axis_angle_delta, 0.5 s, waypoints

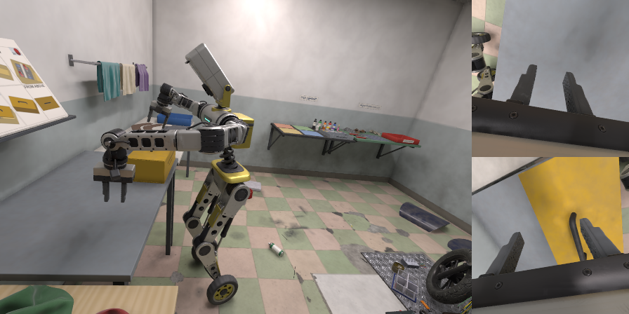R 324 -290 1076, 25 -14 -96, -85 45 -28, 81. L 531 315 962, 6 -3 -100, 97 -22 7, 39. Base. Camera 492 1041 1400, -45 -82 -35, -89 44 13

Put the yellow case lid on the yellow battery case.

right position: -0.8 -4.7 1.8; rotation: -0.17 -0.26 -0.95 4.4; gripper: 9.1
left position: 0.0 0.0 0.0; rotation: 0.73 0.67 -0.18 0.8
base: 0.0 0.0 0.0
